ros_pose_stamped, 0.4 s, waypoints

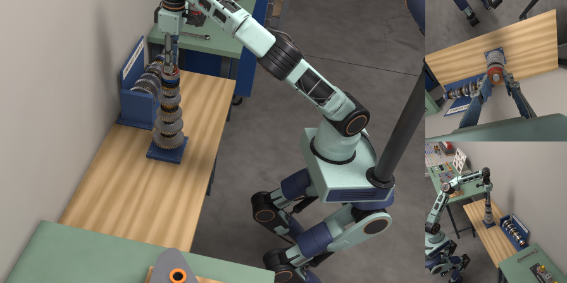R 558 -152 363, 1 0 -100, 35 94 1, 35. Base. Camera 639 1014 1136, -15 -72 -68, -99 12 9
pose: {position: {x: 0.5582, y: -0.1523, z: 0.3634}, orientation: {x: 0.177, y: 0.984, z: 0.003, w: 0.006}}
gripper: {position: 0.0351}
base: {forward: 0.0000, left: 0.0000, turn_left: 0.000}

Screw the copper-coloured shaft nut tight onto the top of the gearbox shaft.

pose: {position: {x: 0.5573, y: -0.1517, z: 0.3654}, orientation: {x: 0.160, y: 0.987, z: 0.003, w: 0.006}}
gripper: {position: 0.0479}
base: {forward: 0.0001, left: 0.0000, turn_left: 0.000}
